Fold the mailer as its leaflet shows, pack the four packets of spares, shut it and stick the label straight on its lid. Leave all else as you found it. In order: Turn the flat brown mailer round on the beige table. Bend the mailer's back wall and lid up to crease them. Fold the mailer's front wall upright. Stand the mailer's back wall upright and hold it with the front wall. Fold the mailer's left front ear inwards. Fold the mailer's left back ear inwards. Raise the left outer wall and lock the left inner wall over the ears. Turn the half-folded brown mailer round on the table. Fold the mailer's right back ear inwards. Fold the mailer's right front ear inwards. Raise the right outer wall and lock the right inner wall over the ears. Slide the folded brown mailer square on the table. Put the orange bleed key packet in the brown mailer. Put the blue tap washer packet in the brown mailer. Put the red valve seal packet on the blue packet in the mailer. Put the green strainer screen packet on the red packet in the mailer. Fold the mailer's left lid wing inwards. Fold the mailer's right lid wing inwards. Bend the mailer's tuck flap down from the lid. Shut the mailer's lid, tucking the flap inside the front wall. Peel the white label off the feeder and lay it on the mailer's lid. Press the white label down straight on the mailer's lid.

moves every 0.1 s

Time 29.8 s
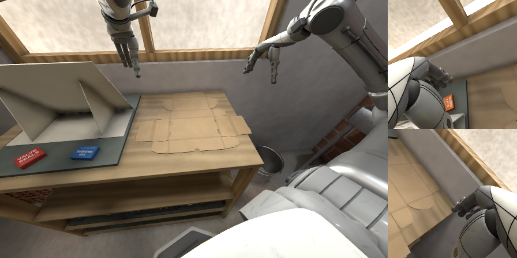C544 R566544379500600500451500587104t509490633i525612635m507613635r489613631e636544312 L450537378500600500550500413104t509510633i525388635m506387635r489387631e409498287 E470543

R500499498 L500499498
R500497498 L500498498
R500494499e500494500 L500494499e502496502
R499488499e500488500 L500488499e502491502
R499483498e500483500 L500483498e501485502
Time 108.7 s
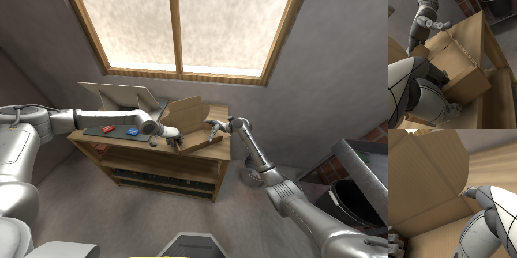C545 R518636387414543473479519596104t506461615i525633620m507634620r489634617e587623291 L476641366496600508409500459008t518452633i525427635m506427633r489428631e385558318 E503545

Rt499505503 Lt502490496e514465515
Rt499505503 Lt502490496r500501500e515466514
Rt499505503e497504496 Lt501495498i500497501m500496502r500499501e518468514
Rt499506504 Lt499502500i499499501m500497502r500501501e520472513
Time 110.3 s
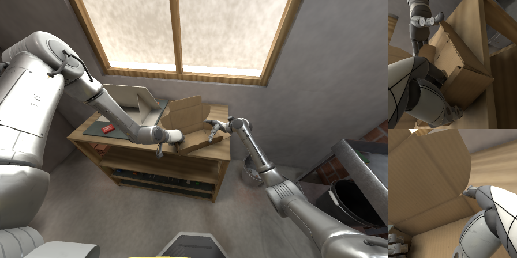C545 R518636387414543474480519596104t506461615i523635619m507634620r489634616e587623290 L477642371480589541410500457018t517458635i525425635m506425635r489428631e417522334 E503545

Rt499505504 L501501504516500508500t501494498i500501500e510514506
L501501504516500508500e510517506
L500501505517500507500e511519507
L500501505517500507500t502493498i499502500e506522506
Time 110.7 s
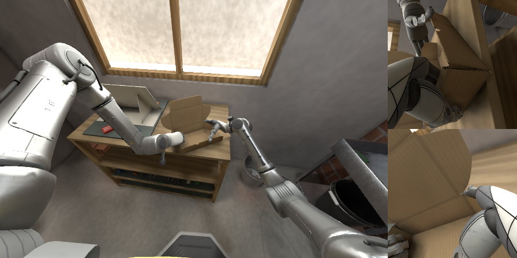C545 R518636387414543474481519596104t506461616i523635618m507634620r489635616e587624290 L476642373471575560410500457017t517458634i525425635m506425635r488428631e421528336 E503545

L500500505516501507500t502491497i499503499m500501499e502525504
L500501504516501507500e499528503
L500500504513500505500t502492498e499524502
L501500502507500503500t502489496i500503500m500501500e499514501
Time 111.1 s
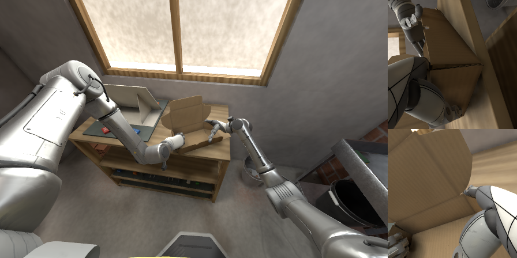C545 R518636387413544475482519597104t506461616i523636618m507634620r489635616e587624290 L475642375465560572410500457014t517456634i524426635m506426634r488428631e421537337 E503545

Lt502486495i500504500r500501500
L502499501t502488496m500501500
Lt502491497i500502500
Lt501494498i500500499m500499500
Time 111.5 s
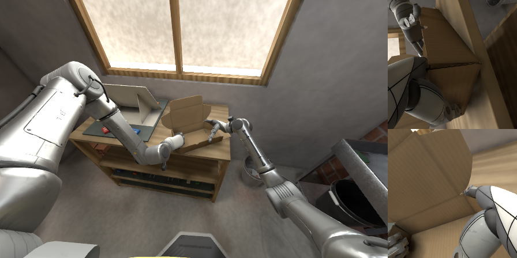C545 R518636387413543475482519597104t506461616i523636618m507634620r489636616e587624290 L474641375464559573410499457011t518454633i525428635m506427634r489429631e420538337 E503545

Lt501496499i500499500
L503499502500501499500t502492497i500501500
L502499505500502499500t502490496i500503500m500501500e492504498
L500500508500503499500t502489496e488505497
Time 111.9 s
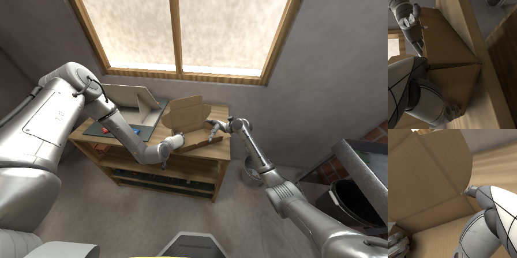C545 R518636388413543476482518597104t506462616i523637617m507634620r489636616e586624290 L474641376465559573409499458012t518455633i525427635m506426634r489429631e419538337 E503545

L500500509501504499500r500501500e486507496
L500500508500504499500e488506496
L501500508500504499500e486505496
Rt499505503r500499501 L501500508502503499500e489508497
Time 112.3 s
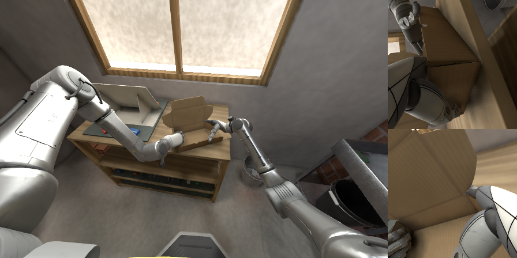C545 R518636388413543476482518597104t506462616i523637617m507634620r489636616e587624290 L474642379469559575407499463010t518454633i525428635m506427634r489429631e414540335 E503545

L502503504504502500500e494515498
L502505501506501501500e497520499
L503507500507501502500t502492497e498522499
L502509500508501503500t500492497i499502499e499525499
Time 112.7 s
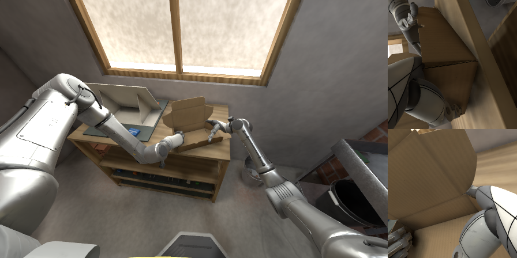C545 R518636388413543476482518597104t506463617i523637617m507634620r489637615e586624290 L474642380469554578407500463011t518455633i525429635m506427634r489430631e411546335 E503545

L502512500509501504500t500491497r500501500e503527500
L501513500509501504500t501491497e502529499
L500514500509501504500t501490497e500529498
Lt501489496
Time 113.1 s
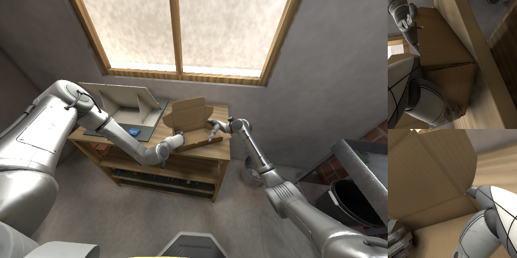C545 R518636388413543476482518597104t506463617i523637617m507634620r489637615e586624291 L475642381468552579407500463012t517457634i524430634m506427634r489430631e409549335 E503545

Lt501489496
Lt501489496
Lt501489496
Lt501489497
L499514500510501504500t501489497
L499515500512501504500t501489496e504530499
